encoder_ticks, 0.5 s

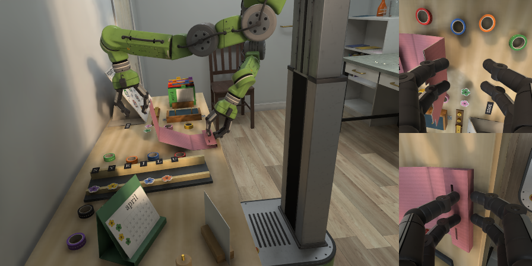R joints -68 -40 24 99 125 84 47, 285 -23 23, 53 3 -85, -85 -4 -53, 14, tips 19 -15 147, 18 15 146, -18 15 147, -18 -15 147. L joints -15 24 40 34 132 135 -32, 572 52 176, -14 0 -99, 99 5 -14, 46, tips 18 31 147, 18 -31 146, -18 -31 146, -18 31 147. Torso joints 771. Base. Camera 386 1067 503, -4 -92 -40, -100 7 -7
1279,1595,2322,3177,3472,3003,2587,14,19,-15,147,18,15,146,-18,15,147,-18,-15,147,1873,2326,2505,2439,3546,3587,1686,46,18,31,147,18,-31,146,-18,-31,146,-18,31,147,771,0,0,2048

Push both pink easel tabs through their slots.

1280,1595,2321,3176,3473,3002,2586,13,19,-15,147,18,15,146,-18,15,146,-18,-14,147,1878,2412,2323,2405,3653,3447,1766,46,18,31,147,18,-31,146,-18,-31,146,-18,31,147,771,0,0,2048
